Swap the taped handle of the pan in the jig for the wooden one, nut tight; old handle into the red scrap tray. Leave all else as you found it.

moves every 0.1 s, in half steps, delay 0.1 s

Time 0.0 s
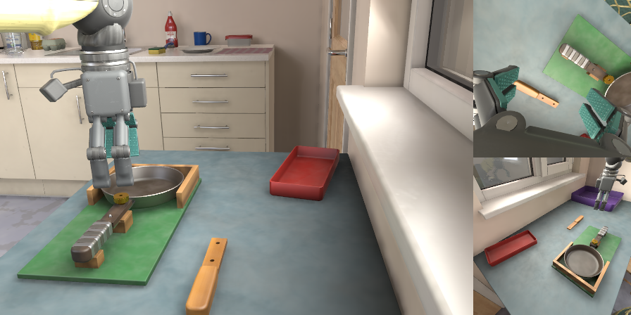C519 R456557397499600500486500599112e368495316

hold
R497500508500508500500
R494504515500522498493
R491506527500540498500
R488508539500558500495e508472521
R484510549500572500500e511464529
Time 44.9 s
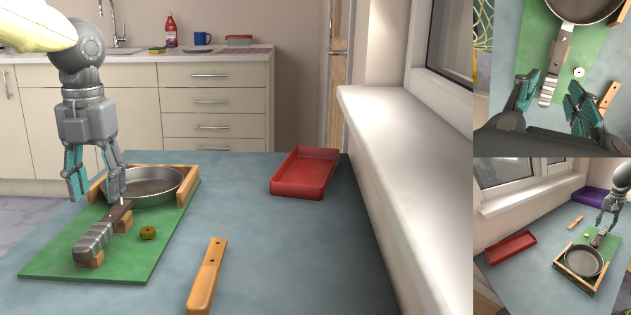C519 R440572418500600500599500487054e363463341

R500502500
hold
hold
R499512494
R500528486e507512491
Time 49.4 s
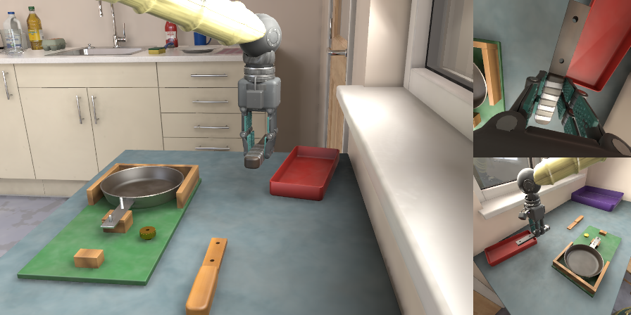C519 R514574475499600500596501471031e419480406

R579504563500506496500e539562585
R576506561500506496500e535568586
R568510556500504498500e533574584
R550528540500504498500e525566561
R532544524
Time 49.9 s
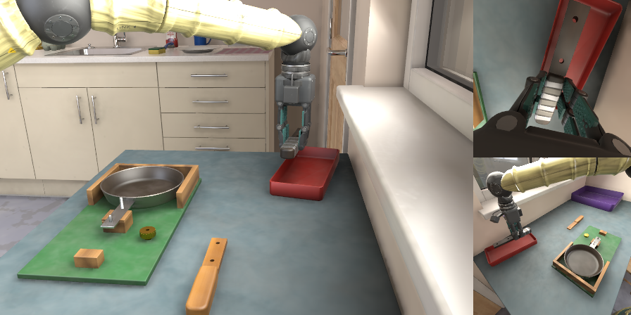C519 R534576492499600500594501467031e430499430

R515542508
R506532503
R500518500
R500504498
hold
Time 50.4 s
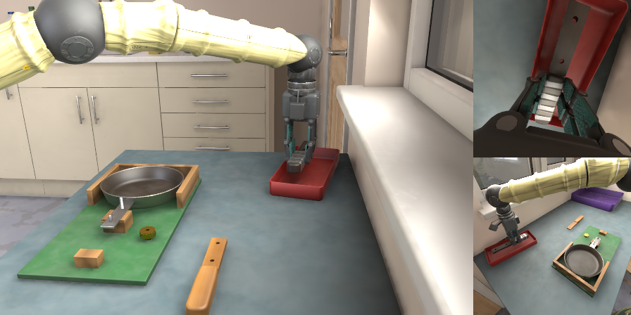C519 R536585494500600500594500466031e433507435

hold
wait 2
R500508500
R500520500
R502530500
R502534498
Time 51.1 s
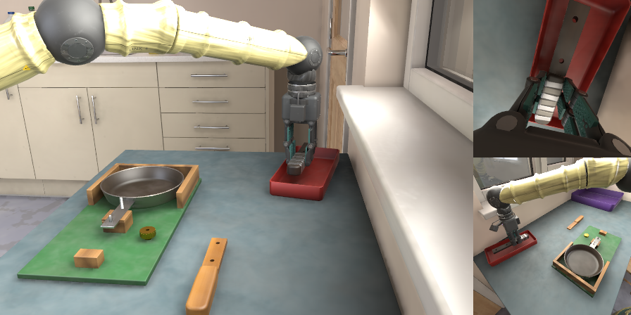C519 R537587494500600500594500466031e434508435

R502534498
R502530500
R500518500
R500506500
hold
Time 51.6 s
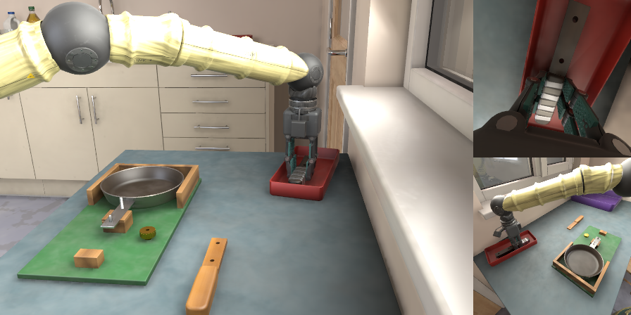C519 R537595493500600500594500466031e435512436

hold
R500502500500500500512
hold
hold
hold
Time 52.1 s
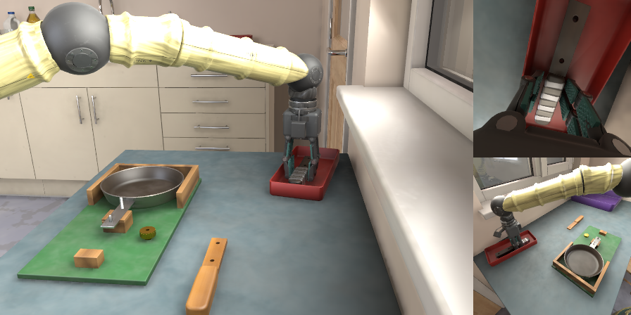C519 R537595493500600500594500466042e435512436

hold
hold
R500482502e501498494
R498464500
R498442498
R495430493
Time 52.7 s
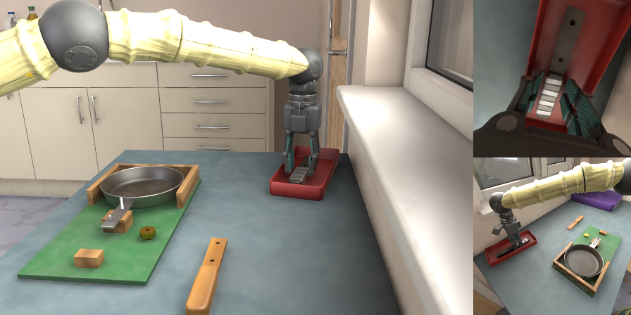C519 R537590493500600500594500466043e435511435

R487436476500498500500
R477454453500496500503
R467476432500496500500e480446423
R459492417500496500500e480448407
R456498411500494502500e474450405
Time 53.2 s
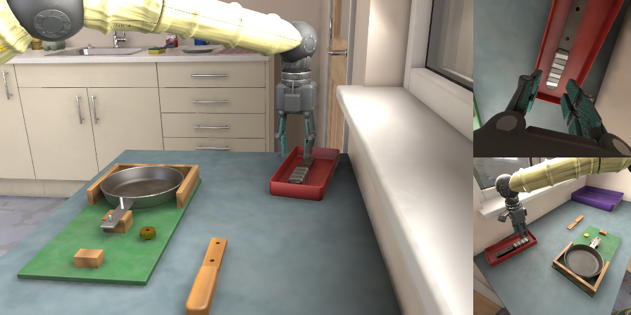C519 R532578483501600500595499468046e430497424

R456496409500494502503e472454410
R454498408500494502500e468460410
R456498409500494500500e466466412
R456498409500494500500e465470414
R456498409500494502503e463474417
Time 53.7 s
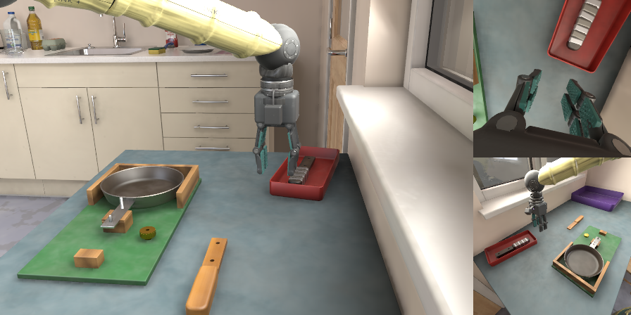C519 R518578456501600500597499474049e421485398

R456498409500494502500e463478419
R456500409498494502500e461482419
R456498409498494502500e459486421
R456498409500494502503e457490421
R456498409500494500500e452490422
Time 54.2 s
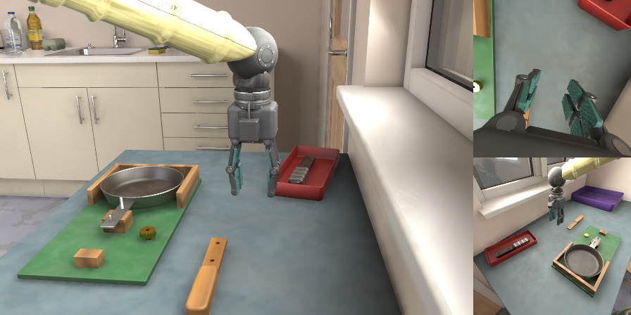C519 R506578430500600500598500480055e410479375

R456498407500494500500e452494424
R456498409500494502500e450498424
R456498409498494502500e450502428
R459498417498494502500e453504434
R466498428498496502503e458506443
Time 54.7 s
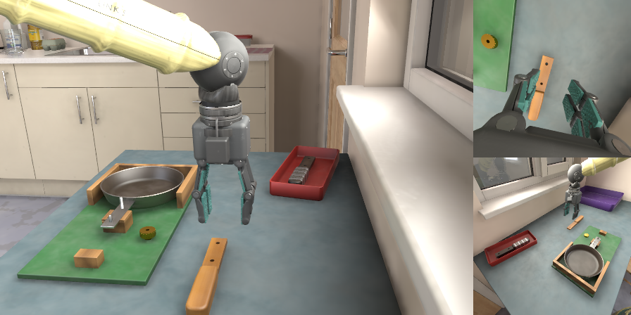C519 R493578405501600500599499486055e395477353

R476498445
R484500466500498500500
R492500485
hold
R500498502498500502500
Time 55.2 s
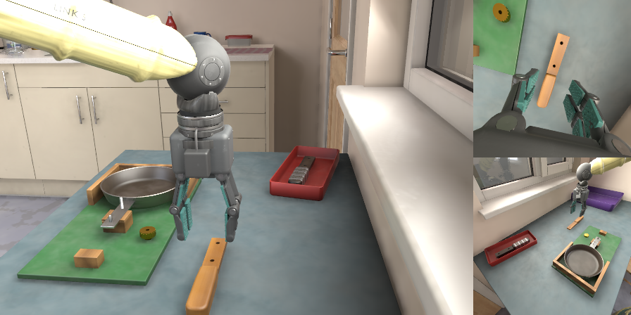C519 R488578394501600501599500488058e387479342

hold
hold
hold
R499510494
R497522488
R496536479
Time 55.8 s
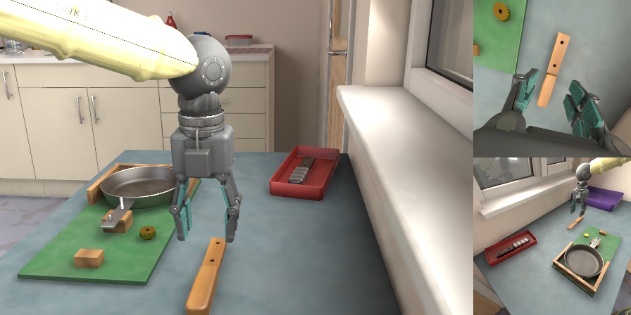C519 R488579394500600500599500488058e387479343

R495548475500502500500e502522480
R494552481e506524483
R497550490e509520493
R498542498e510514499
R500532500e510510499
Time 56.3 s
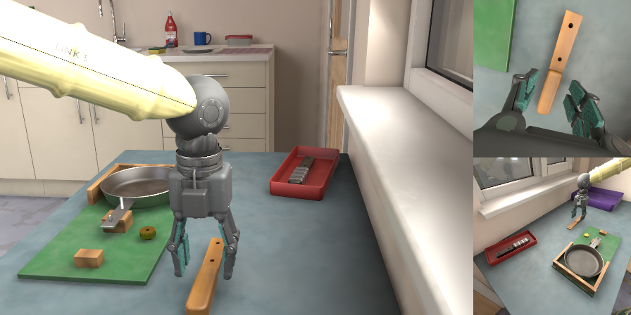C519 R487590389500600500599500487058e389484340

R500520500
R500510502
hold
hold
R500498500500500498464
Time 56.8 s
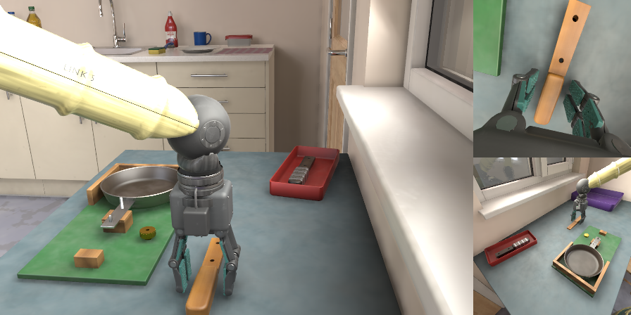C519 R487597389500600500599500487058e391485340

hold
R498500500500500500500
hold
R500500502
hold
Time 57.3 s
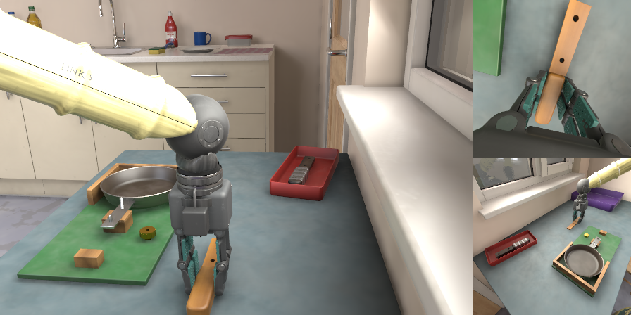C519 R486597388500600500599500487031e390485339

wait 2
R500484500
R498466500
R498444502e482484498
R495430506e478480498
R485426512e472474499
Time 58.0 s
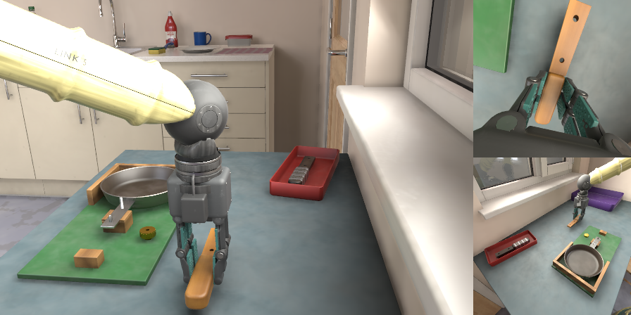C519 R486590388500600500599500487031e388483339

R469432525e470470501
R449454541e468470500
R434476551e470472503
R427492558e472474503
R423498560500498502500e475476505
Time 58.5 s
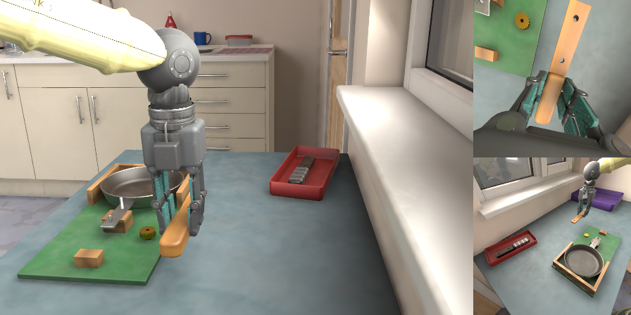C519 R478576395501600500599499487031e379475339

R421502560e477476507
R425502560e479476508
R431500555e483478510
R440500548e485480508
R456500535
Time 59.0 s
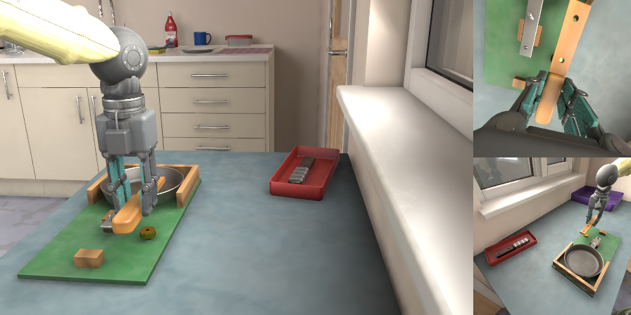C519 R457575412501600499599499488031e373468342

R471500523
R485502510
hold
R500500500
hold
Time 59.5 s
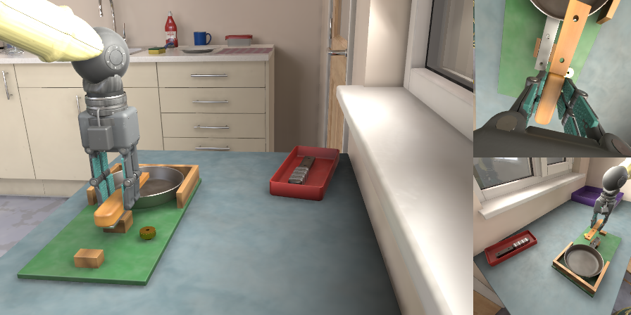C519 R449576418500600500599500488031e371465343

hold
hold
R489502495
R475506487500502500500
R462508480e473506473
R458512479500502500500e471508469
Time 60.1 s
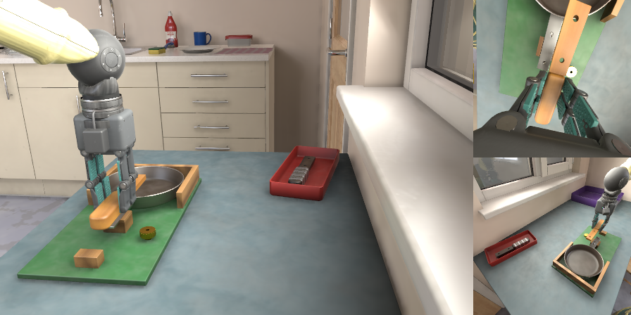C519 R446577417500600500599500487031e369465342

R470518485500504500500e482506480
R485520492
R494514497
hold
hold
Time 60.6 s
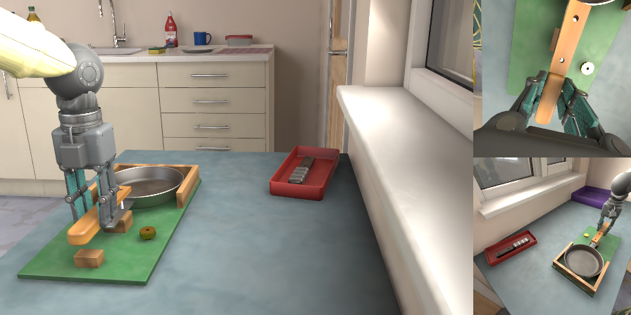C519 R439581414500600500599500485031e365467337

hold
hold
R500500502
R500504502
R500508500
R500508500
